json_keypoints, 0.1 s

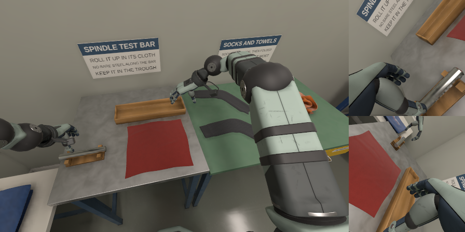R 611 -141 1017, 11 0 -99, 15 99 2, 81, tips 13 -10 103, 18 89 104, 3 90 105, -11 90 102. L 508 309 975, 1 -1 -100, -100 -5 0, 60, tips 13 -4 105, 18 -76 106, 3 -76 105, -10 -77 102. Base. Camera 134 -12 1462, 66 -12 -74, -18 -98 0
{"right": {"points": [597.1, -141.3, 1136.7, 602.9, -190.9, 1016.5, 618.4, -91.5, 1018.3], "thumb": [12.5, -10.4, 103.3], "index": [17.7, 89.0, 104.3], "middle": [3.3, 89.6, 105.3], "ring": [-10.5, 89.9, 102.2]}, "left": {"points": [507.8, 309.3, 1094.7, 468.7, 306.6, 974.5, 548.1, 310.6, 974.9], "thumb": [12.7, -3.6, 105.1], "index": [17.7, -75.7, 105.8], "middle": [3.5, -75.8, 105.2], "ring": [-10.4, -77.4, 102.1]}, "base": [0.0, 0.0, 0.000]}

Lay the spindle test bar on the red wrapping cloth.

{"right": {"points": [609.9, -122.3, 1126.0, 624.5, -170.9, 1006.1, 626.0, -70.3, 1007.8]}, "left": {"points": [506.5, 308.1, 1077.9, 466.4, 305.4, 957.6, 548.2, 309.5, 958.1], "thumb": [12.7, -1.9, 104.9], "index": [17.6, -76.4, 105.7], "middle": [3.5, -76.2, 105.2], "ring": [-10.5, -76.9, 102.1]}, "base": [0.1, 0.1, 0.000]}
